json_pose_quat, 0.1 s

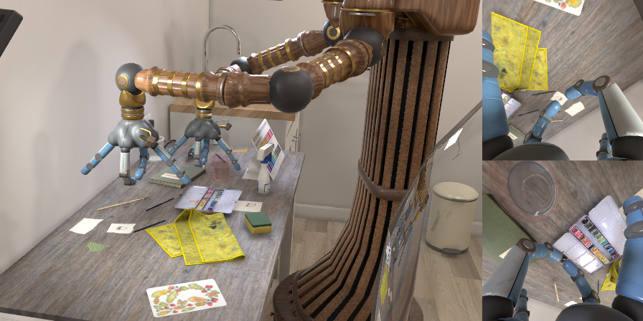R 590 17 98, 4 11 -99, 17 98 11, 9, tips 0 -15 163, 136 0 165, 0 14 163, -137 0 165. L 724 499 219, 0 0 -100, 17 99 0, 20, tips 0 20 163, 146 0 157, 0 -20 163, -146 0 157. Base. Camera 417 1830 749, 1 -95 -33, -100 -2 3
{"right": {"position": [0.590, 0.017, 0.098], "rotation": [0.016, 0.084, 0.995, 0.055], "gripper": 0.009, "thumb": [0.000, -0.015, 0.163], "index": [0.136, 0.000, 0.165], "middle": [0.000, 0.014, 0.163], "ring": [-0.137, 0.000, 0.165]}, "left": {"position": [0.724, 0.499, 0.219], "rotation": [0.001, 0.084, 0.996, -0.002], "gripper": 0.020, "thumb": [0.000, 0.020, 0.163], "index": [0.146, 0.000, 0.157], "middle": [0.000, -0.020, 0.163], "ring": [-0.146, 0.000, 0.157]}, "base": [0.000, 0.000, 0.000]}

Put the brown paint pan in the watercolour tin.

{"right": {"position": [0.567, 0.057, 0.068], "rotation": [0.018, 0.086, 0.994, 0.059], "gripper": 0.006, "thumb": [0.000, -0.013, 0.162], "middle": [0.000, 0.012, 0.161], "ring": [-0.138, 0.000, 0.164]}}
